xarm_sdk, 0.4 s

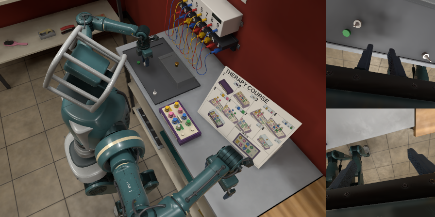R 321 -453 1048, 0 0 -100, 0 -100 0, 110. L 388 344 903, 0 0 -100, 2 -100 0, 33. Base. Camera 20 -622 1937, 25 50 -83, 89 -45 0
right.set_servo_cartesian([320.7, -452.5, 1048.3, -180.0, 0.0, 0.0])
right.set_gripper_position(850)
left.set_servo_cartesian([388.0, 343.6, 903.5, 179.8, 0.0, 1.3])
left.set_gripper_position(254)
base.move(0.0, 0.0, 0.0)

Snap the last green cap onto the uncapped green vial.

right.set_servo_cartesian([320.7, -452.5, 1048.2, -180.0, 0.0, 0.0])
left.set_servo_cartesian([379.8, 426.7, 885.7, 180.1, 0.0, 1.4])
base.move(-0.1, 0.1, 0.0)
